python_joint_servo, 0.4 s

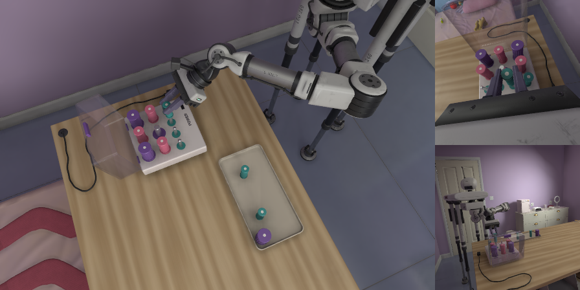R joints -54 106 82 121 117 57 -62, 806 -122 148, 74 -27 -61, -34 -94 -1, 22. Torso joints 553. Base. Camera 1021 330 959, -27 -29 -92, -73 68 0
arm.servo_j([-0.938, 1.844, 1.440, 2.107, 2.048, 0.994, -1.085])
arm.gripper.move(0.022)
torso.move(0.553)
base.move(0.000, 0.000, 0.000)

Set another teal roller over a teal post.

arm.servo_j([-0.928, 1.775, 1.519, 2.134, 2.174, 0.984, -1.133])
arm.gripper.move(0.000)
